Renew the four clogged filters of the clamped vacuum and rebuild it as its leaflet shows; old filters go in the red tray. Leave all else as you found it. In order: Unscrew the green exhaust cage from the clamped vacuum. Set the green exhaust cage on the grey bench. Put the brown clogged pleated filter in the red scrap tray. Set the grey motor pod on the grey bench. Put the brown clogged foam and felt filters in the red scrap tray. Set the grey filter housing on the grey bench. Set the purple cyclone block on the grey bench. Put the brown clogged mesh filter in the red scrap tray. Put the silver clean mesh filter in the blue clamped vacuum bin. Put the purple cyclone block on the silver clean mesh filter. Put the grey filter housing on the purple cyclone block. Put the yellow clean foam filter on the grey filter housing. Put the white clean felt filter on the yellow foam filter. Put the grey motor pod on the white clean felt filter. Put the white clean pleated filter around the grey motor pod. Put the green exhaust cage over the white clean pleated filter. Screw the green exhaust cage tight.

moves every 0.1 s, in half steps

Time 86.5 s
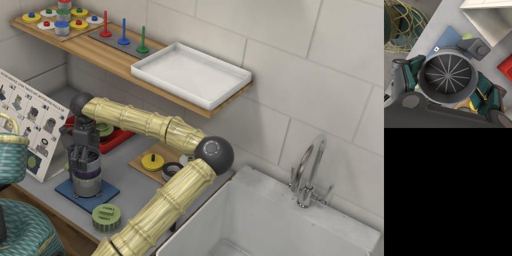C536 R432778570500600500523500597099e536718511

hold
R500504500500500500512
hold
hold
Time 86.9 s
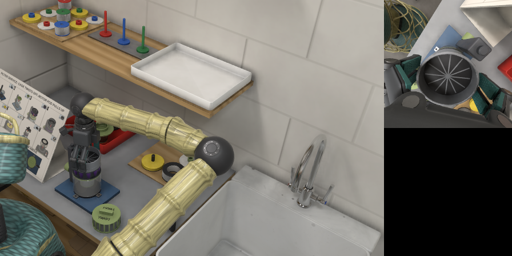C536 R432779570500600500523500597111e536718511

hold
R498494500
R500486500e498500500
R500474500e498496498
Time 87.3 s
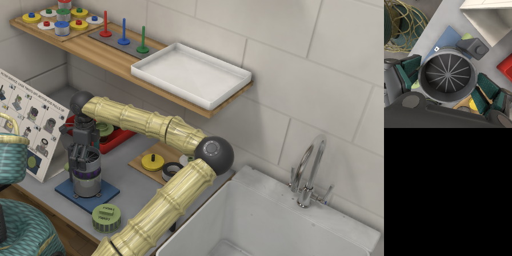C536 R432778570500600500523500597111e536718511

R500464500e496488494
R512462499e503488484
R536466498e520498473
R566476500e539512460
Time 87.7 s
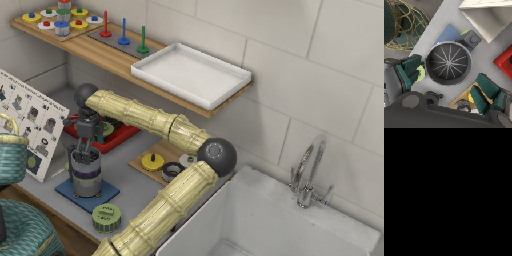C536 R437769570500600500522500597111e538716507

R590490504e553524451
R598512510e555534453
R593534522e548540467
R584554537500500498486e539546482
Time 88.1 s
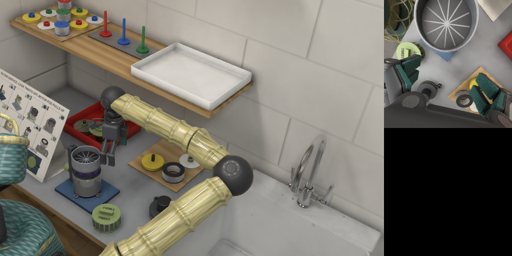C536 R458774573499600500523500597111e549723497

R573566547e530546494
R565568556500500498476e520544505
R556562568e509538517
R549552579500500500487e498532528
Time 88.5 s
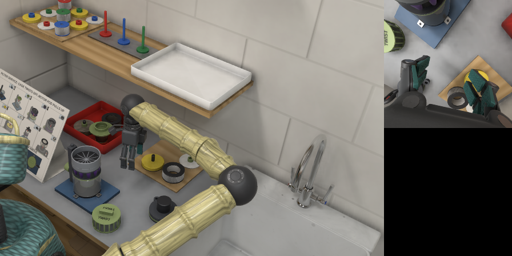C536 R471786584500600500523500597086e554733498

R546536591e490526537
R544524599502500498485e481520543
R538518599e475516547
R533520588e475516545
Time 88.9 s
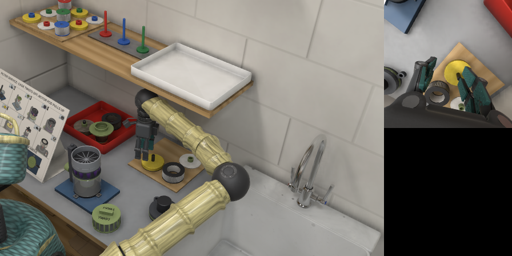C536 R482793607499600499523501597060e551738507

R524524570e480516537
R513524543
R503518518
R500508504
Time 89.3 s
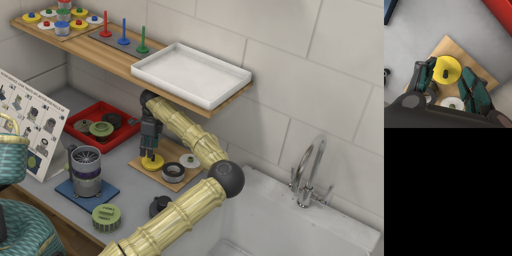C536 R486798615500600500523500597060e548741513

R498504500
hold
hold
hold
R502518498500500500474
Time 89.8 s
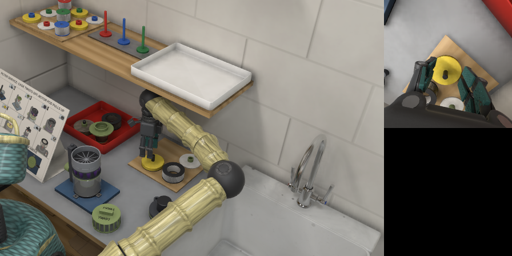C536 R485798615500600500523500597060e548741513

R504536496
R504538498
R500530500e506518502
R498516500
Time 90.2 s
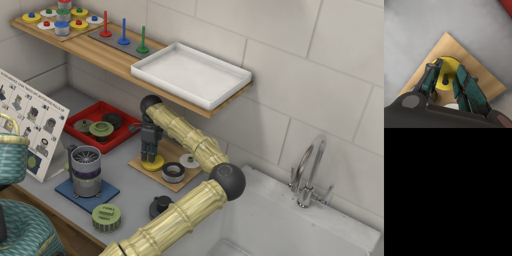C536 R486805615500600500523500597034e549744513

hold
hold
R498498500500500500476
hold
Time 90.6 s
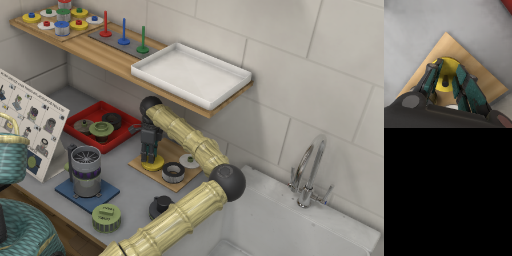C536 R486806615500600500523500597024e549745513

hold
hold
R494490494
R483472481
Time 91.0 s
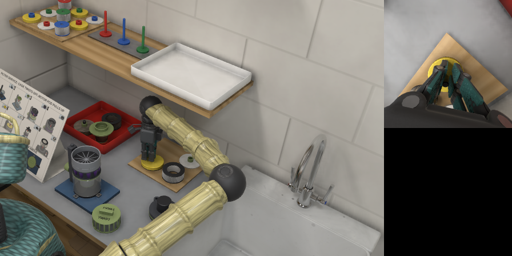C536 R486805614500600500523500597013e549744513

R466456464
R449452445e503476482
R436454430e503474480
R434452428e499468482
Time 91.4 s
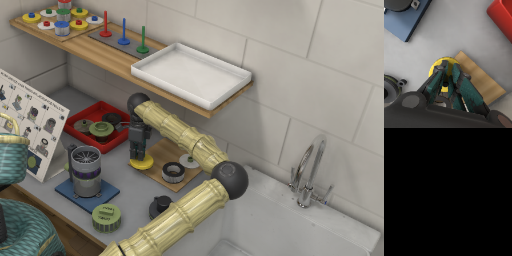C536 R475796603500600501523499597012e550738509

R436446432e495464484
R438440436e491464487
R443430444e485458489
R450416459e478452493
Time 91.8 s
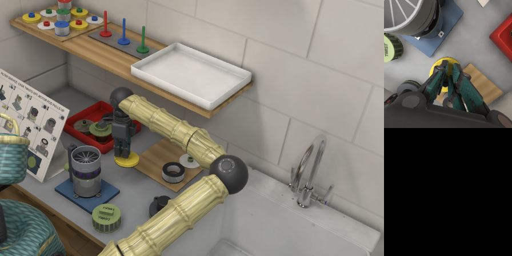C536 R460780588500600501523499597012e548730505

R456406471e474450496
R459402479e470452500
R453414481e468456504
R439436474e465458508
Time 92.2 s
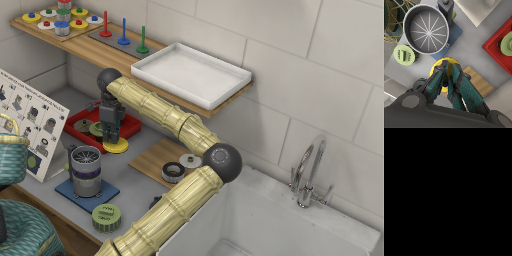C536 R450760582500600500523500597011e542719505

R426462463e463462512
R414486457e463468516
R414504457e463474518
R426516461e469484518
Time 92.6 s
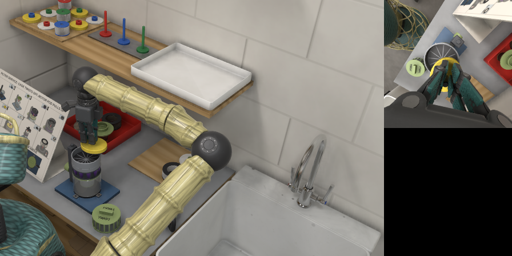C536 R432758573500600500522500597011e533711508

R452518473e481494515
R479514489e493500510
R496510498e500504504
hold
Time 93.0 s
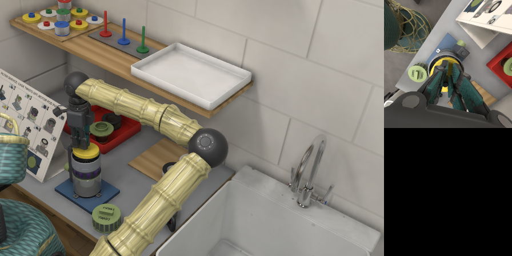C536 R428761571500600500523500597011e531711510

hold
hold
R498510500
R496522500
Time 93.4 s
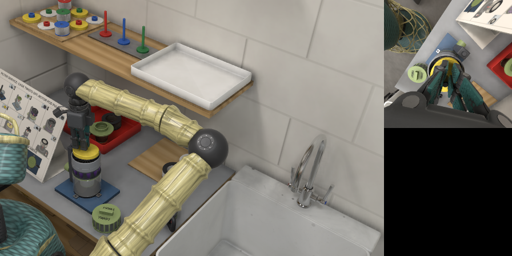C536 R427762571500600500523500597011e531711510

R498526500
R500526500
R500524500e504512506
R500518500e504512506
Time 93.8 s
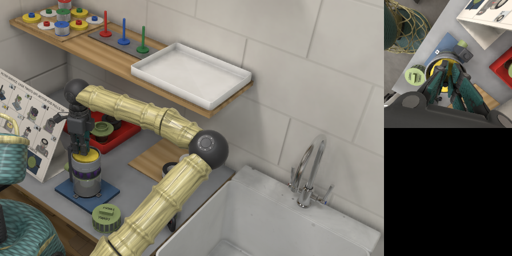C536 R427768571500600500522500597011e531713511

R500510500
hold
hold
R498502500500500500523
hold
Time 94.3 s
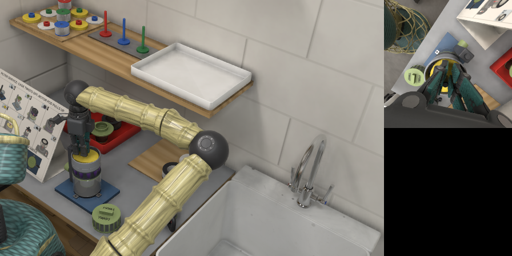C536 R427769571500600500522500597016e532714512

R500500500
hold
R498496500
R498486500
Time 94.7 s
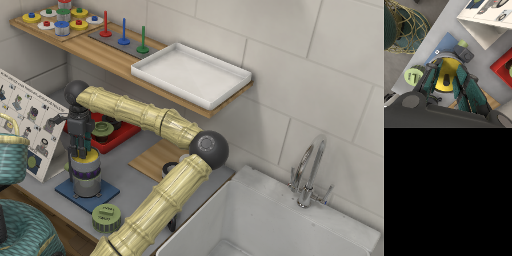C536 R427768571500600500522500597034e532714512

R500472500
R500462500
R516464503e507494488
R546474509500502500500e525508480
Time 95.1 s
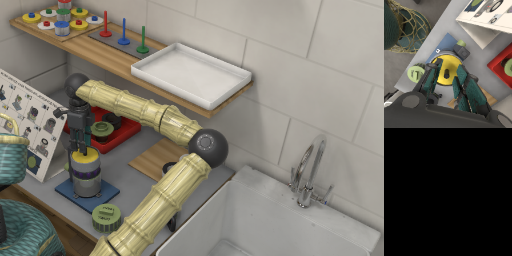C536 R429761571500600500522500597034e532711510

R577490515500504500500e544520469
R595506518500504500500e552530463
R595528520500504500500e554538465
R589552519500504498500e552544471
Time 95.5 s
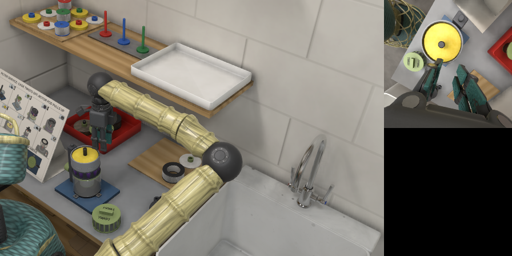C536 R445761574499600500525500597034e543718502

R583566521500504498500e546546477
R577574525500504500500e541548481
R574572529500504500507e537548484
R574572533500506498500e533546488
